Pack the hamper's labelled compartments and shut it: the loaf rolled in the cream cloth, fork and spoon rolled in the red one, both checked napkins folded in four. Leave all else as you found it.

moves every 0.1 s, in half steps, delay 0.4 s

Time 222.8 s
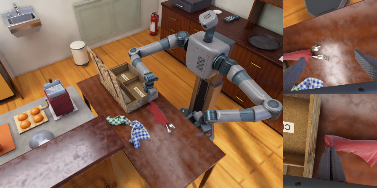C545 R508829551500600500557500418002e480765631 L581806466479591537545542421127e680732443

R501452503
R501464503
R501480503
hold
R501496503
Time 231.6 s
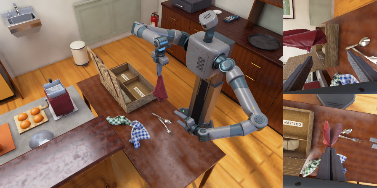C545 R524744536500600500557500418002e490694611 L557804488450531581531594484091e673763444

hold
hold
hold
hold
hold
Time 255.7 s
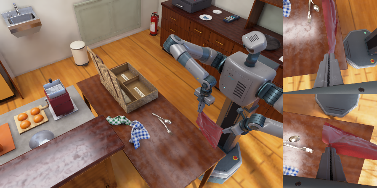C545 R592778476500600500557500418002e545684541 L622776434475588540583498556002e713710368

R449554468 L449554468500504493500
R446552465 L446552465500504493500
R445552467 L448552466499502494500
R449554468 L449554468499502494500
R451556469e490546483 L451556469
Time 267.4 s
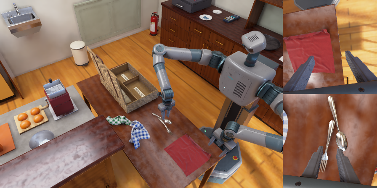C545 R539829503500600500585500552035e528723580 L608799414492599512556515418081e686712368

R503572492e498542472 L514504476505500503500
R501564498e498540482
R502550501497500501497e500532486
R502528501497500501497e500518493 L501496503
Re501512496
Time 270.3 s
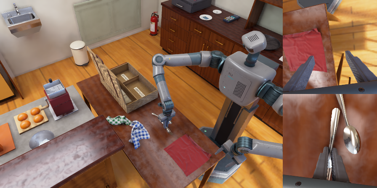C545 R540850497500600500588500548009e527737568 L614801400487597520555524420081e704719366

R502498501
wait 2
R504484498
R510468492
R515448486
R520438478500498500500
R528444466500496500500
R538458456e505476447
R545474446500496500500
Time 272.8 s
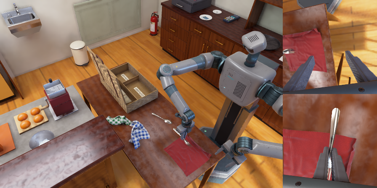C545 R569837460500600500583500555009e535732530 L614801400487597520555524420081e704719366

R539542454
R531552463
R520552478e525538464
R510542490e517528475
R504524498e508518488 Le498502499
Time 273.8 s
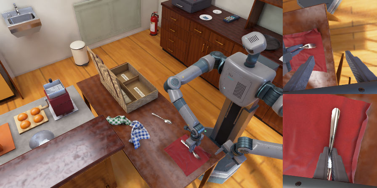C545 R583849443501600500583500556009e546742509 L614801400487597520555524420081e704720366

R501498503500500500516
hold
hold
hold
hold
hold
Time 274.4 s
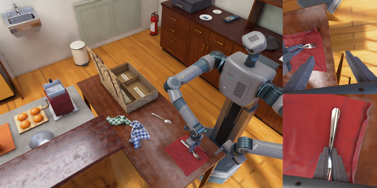C545 R583849443501600500582500557010e546743509 L614801400487597520555524420081e704719366

R498478506500498500500
R495456511502496501504
R486430520502494501500
R478416531501492503500
R465426554500488500500e467444555
R453444575500486500500
R444464588500486500500
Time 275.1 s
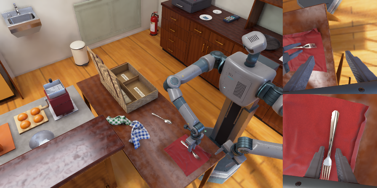C545 R582845444500600500582500558029e545741510 L614801400487597520555524420081e704719366

R442476594500486500500
R443482597500486500500e461480595
R443484597501488498500e466482595
R443486597503490499500e470480596
R443488597503490499500
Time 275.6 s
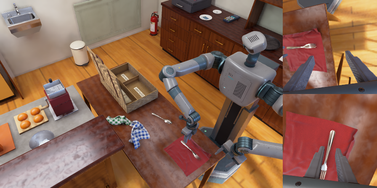C545 R573833456499600500576501565029e538730523 L614801400487597520555524420081e704720366

R442490598502490501500
R440490597500490500500
R440492597500490500500
R443494597500490500500e491492605
R445494598500488500500e496492604
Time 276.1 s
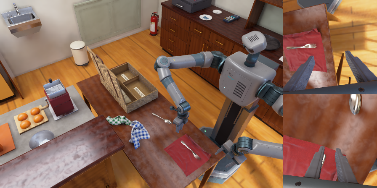C545 R561830477500600500570500571029e530726544 L614801400487597520555524420081e704720366

R443494597500488500500e501494605
R443502597502488501500e504500600
R444510592502486501500
R448532586502486501500
R456552574500486500500e507542568
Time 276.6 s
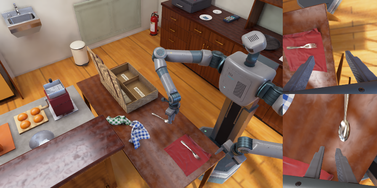C545 R548828497500600500564501577029e527724568 L614801400487597520555524420081e704719366

R466556559500490500500e506554555
R476548542500492500500e505550542
R487528525
hold
hold
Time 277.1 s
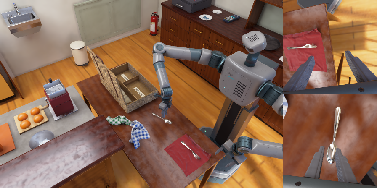C545 R537834515500600500556500583029e529726589 L614801400487597520555524420081e704719366

hold
hold
hold
R499506502
R498514503
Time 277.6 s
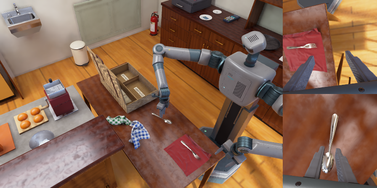C545 R534839519500600500554500584029e530733595 L614801400487597520555524420081e704720366

R497526505
R498534503
R501540503
R502540501
R502534501500502500500
R502526501
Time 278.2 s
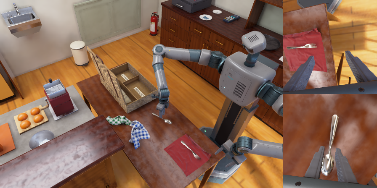C545 R534842519500600500554500584029e529734594 L614801400487597520555524420081e704720366

hold
R502506501500500500500
R502500501
hold
hold
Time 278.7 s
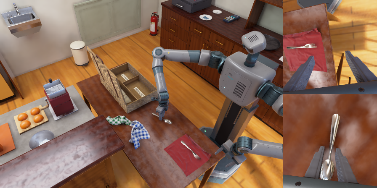C545 R534850520500600500555500584029e529739593 L614801400487597520555524420081e704720366

R501498503500500500493
hold
R502498501500500500493
R502498501500500500493
hold
hold
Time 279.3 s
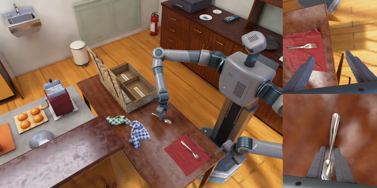C545 R534851520500600500555500584022e529739592 L614801400487597520555524420081e704720366

R502498501500500500494
hold
R502498501500500500497
hold
R502498501500500500497
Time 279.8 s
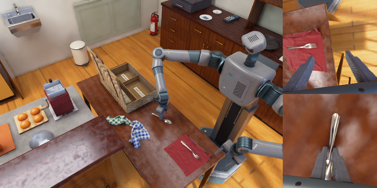C545 R534851520500600500555500584010e529739592 L614801400487597520555524420081e704720366

R502498501500500500497
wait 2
R504484498
R507468490500502500500
R512448482500504500500e498470489 Le496500499
R518438474500506500500e496468481
R526444462500508500500e494472469
R533458452500510500500e492480451
R538472441500512500500
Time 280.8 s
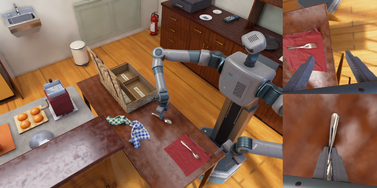C545 R534849519500600501555499584009e529738592 L614801400487597520555524420081e704720366

R542482436500514500500
R545490434500514500500
R547494433498512499500
R547494433498512499500
R545494434500512500500e500502420
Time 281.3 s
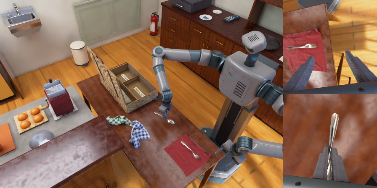C545 R539838510500600500560500580009e528733585 L614801400487597520555524420081e704719366

R547494433500510500500e502498416
R545494431500510500500
R545496431497510501500
R545498434497510501500
R545498434498510499500
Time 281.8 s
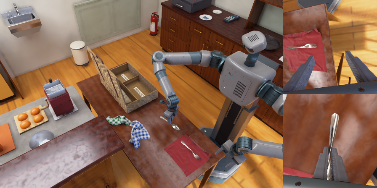C545 R548837497500600500567499574009e527734569 L614801400487597520555524420081e704719366

R545496434500510500500
R545496434500510500500
R545496434500510500500e520506419
R545496434497510501500e521506424
R545498434497510501500e525506422
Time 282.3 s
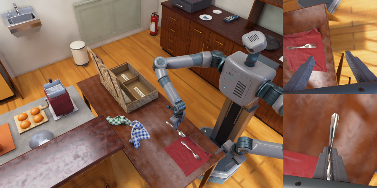C545 R558837481500600500573500569009e528735553 L614801400487597520555524420081e704719366

R545498434497510501500
R545498434500510500500
R545498434500510500500
R545500434498510499500
R544506436
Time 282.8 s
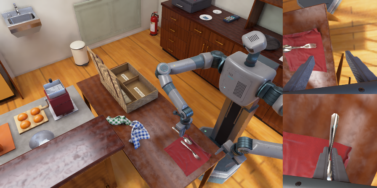C545 R568836466500600500578500563009e532736536 L614801400487597520555524420081e704719366

R542518439
R537534450e536532440
R529546462e532536449
R516548477
R508542491
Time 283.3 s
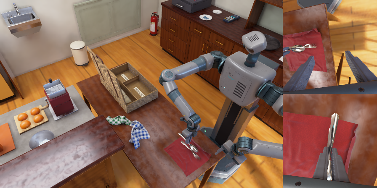C545 R577837451500600500582500557009e539738521 L614801400487597520555524420081e704719366

R501524498
hold
hold
hold
hold
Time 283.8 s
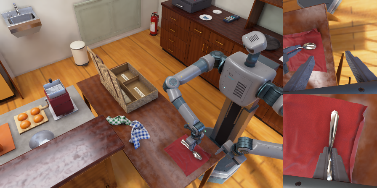C545 R583846443501600500582499557009e544745512 L614801400487597520555524420081e704719366

R501500503502500501505
hold
hold
hold
R501496503500500500508
hold
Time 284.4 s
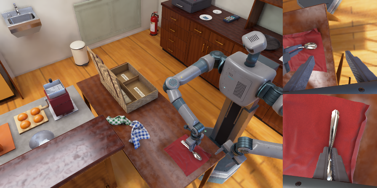C545 R583847443500600500582500557013e545746512 L614801400487597520555524420081e704719366

hold
hold
hold
hold
hold
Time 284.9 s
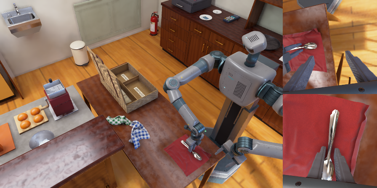C545 R583847443500600501582500557022e545746511 L614801400487597520555524420081e704719366

hold
R499498504
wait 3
R501484503 L501500506500500500497
R499466504500502500504 L500504510498500499500
R497444508500506500500 L499510516497500498493
R496432512500510500500 L497514522494500498490
R493436517499518502500 L497516525494500498500
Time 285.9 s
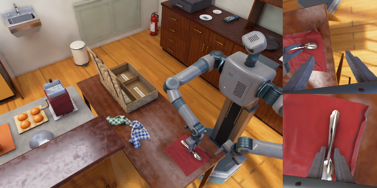C545 R582847443500600501582499557022e545746511 L614801400487597520555524420080e704719366

R492446522500530500503e486464520 L497516525495500497497
R493458527500538500500e485470521 L499514526495500497500
R494464530500540500500e487474523 L497514525495500497497
R493468534500540500500e483480527 L499514526495500497500
R494470540500540500503e484480530 L499514526495500497497
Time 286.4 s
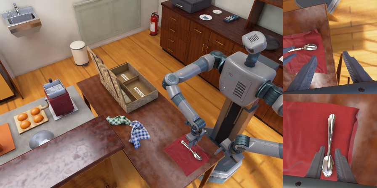C545 R582836445500600500586500550029e543740514 L614804403488598517555521419065e701719366

R495472543500542500500 L498514528495500497500
R495476545500542500500 L499516526495500497497
R495476543500542500500 L496512527495500497500
R498480542500542500503 L496514527495500497497
R499484540500540500500 L498514528493500495500
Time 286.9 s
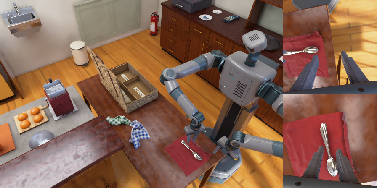C545 R580829451500600500597500523032e540733520 L613807408491599514556516419059e695718366

R500486539500540500500 L498516528e458494508
R501490534500540500500 L498516528495500497500e458496508
R501494530500542500500 L497518529495500497495
R503496527500542500500 L497518529495500497500
R503498524500542500500e494496515 L496520531495500497500
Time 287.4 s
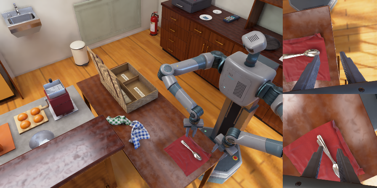C545 R579825460500600500600500492035e536730527 L613811413494599510556511418053e688719367

R504498522500540500500 L496520531
R502500521500540500500 L496522531494500498495
R504500522500540500500 L496522531
R505502521500542500500 L496524534495500497500
R506504519500542500500 L496524534
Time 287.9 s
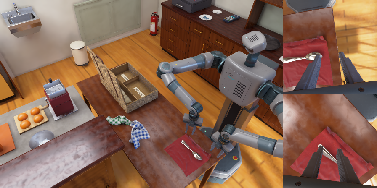C545 R579824466500600500592500462035e534729532 L612815419496600506556507418048e680718368

R506504516500542500500 L495524535495500497495
R506506516500540500500 L495526535e447508517
R507508515500540500500 L496526534495500497500e447508517
R506508512500534500500 L495522528
R506506509500526500500 L497516522
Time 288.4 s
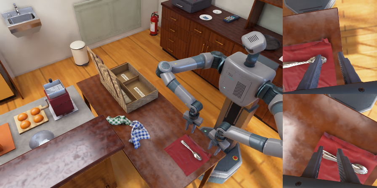C545 R580824469500600500576500435035e533730534 L610821425498600503557503418037e671721370

L498508513
hold
hold
hold
R505512503 L504510505
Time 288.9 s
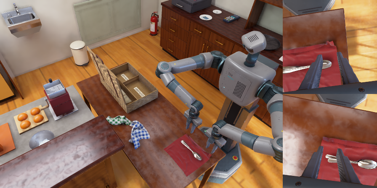C545 R581826472500600500558500418035e533731535 L609826431500600500557500418038e661723373

R508526506 L507524507498500499497
R512544508 L510542510
R512554508500500500497 L512554511
R510562510e505542489 L513564509
R510566507e504542491 L512566508
R505568506 L510568507
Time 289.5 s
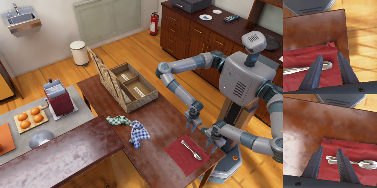C545 R582828472500600500557500418035e533733535 L610828432500600500557500418034e660724374

R507566505 L507566505499500502497
R504556505 L503556502e489538505
R503542502 L501542503
L501522503
R501510503
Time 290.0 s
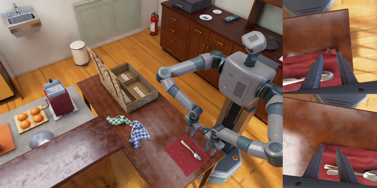C545 R584841473500600501557500418032e534742533 L612841433501600500557500418035e657734374

hold
hold
R502498501
hold
hold
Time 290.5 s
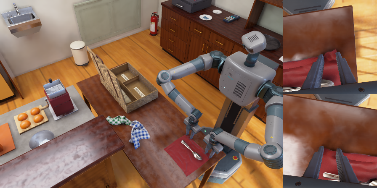C545 R584850473500600500557500418032e534748532 L612849434500600500556500417032e656740375

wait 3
L502500501
R501502503 L502502501
R501504503 L502504501
R501506503 L502506504
R502506501
R502506501
L502502501500500500500
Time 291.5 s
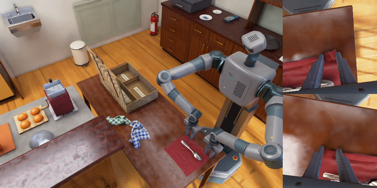C545 R584850473500600500557500418032e534748532 L612850434500600500557500418032e656740375

R501504503 L500500500
R501504503500500500495 L500500500500500500496
R502504501 L499502502
L501504503500500500497
R502504501500500500497 L501506503
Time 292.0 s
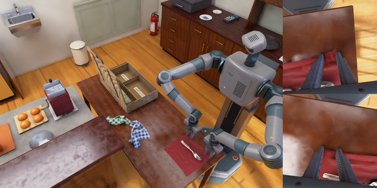C545 R584850473500600500557500418032e534749532 L612851434500600500557500418032e656741375

hold
hold
R501504503500500500497 L502504501500500500497
R502504501 L501504503
hold
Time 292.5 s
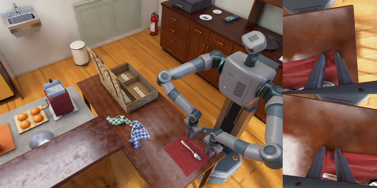C545 R584850473500600500557500418025e534749532 L612851434500600500557500418025e656741375

hold
R502504501500500500495 L502502501498500499495
L501502503
R502502501500500500497 L502504501498500499497
hold
R502504501501500498497 L502504501500500500497
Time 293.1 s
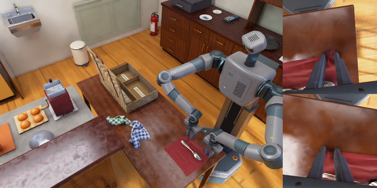C545 R584850473500600500557500418017e535749532 L612851434500600500557501418017e656741375

hold
R501504503500500500497 L502502501500500500497
hold
R501504503502502501497 L503504499498500499497
L502504501
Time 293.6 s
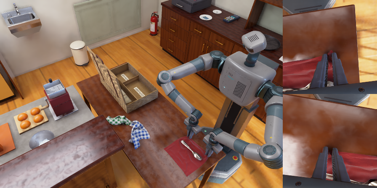C545 R585850473500600500557500418012e535749532 L612851434500600500556500417012e655741375

R501506503502500501497
L502504501
R498506503
hold
hold
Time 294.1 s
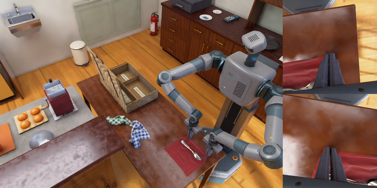C545 R585850472500600500557500418002e535749532 L611851435500600500556501417003e655741375

hold
R498504506
hold
hold
L503502499
hold
hold
L502504501
hold
R497506505
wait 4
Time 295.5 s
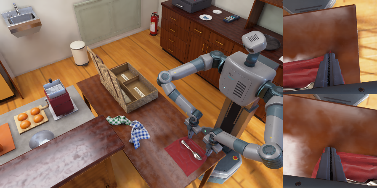C545 R585850472500600500557500418002e535749531 L611851435500600500556500417003e655741375

hold
R498504506
hold
hold
L503502499
R497506505
L503504499
hold
R498504506
hold
hold
R498506506
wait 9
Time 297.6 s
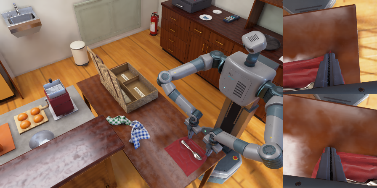C545 R585850472500600500557500418002e535749531 L611851435500600500556500417003e655741375

hold
R497504505
L503502499
hold
R498506506 L503504499
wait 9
R497498505503502499500 L503496499499500497500
R497490505504502498500 L501486498
R495480504505500496500 L499474497502500494500
R493468503506500495500 L497464493505500493500
R490464500506500492500 L494460491507500490500
R487462498508500488500 L491460489506500487500
R482466495511500488500 L486464488507500486500
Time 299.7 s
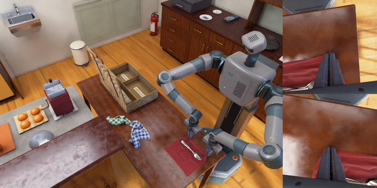C545 R585849472501600500557500418002e535749532 L611850435501600501556500417003e655741375

R478468490512500486500 L483468486507500486500
R476472489512500486500 L480472484509500484500
R473476486512500486500 L479476481509500484500
R471484485513500485500 L476484481510500482500
R470492484513500485500 L473490479510500482500
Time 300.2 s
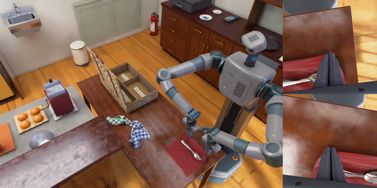C545 R583842471509599505557499418002e534745533 L609842433508599506556501417003e655735375

R470496484513500485500 L473496479511500481500
R468498483513500485500 L473498476510500482500
R467498484513500485500 L473498479510500482500
R469500486514500483500 L473498479510500482500
R470504484512500482500 L475502480511500481500
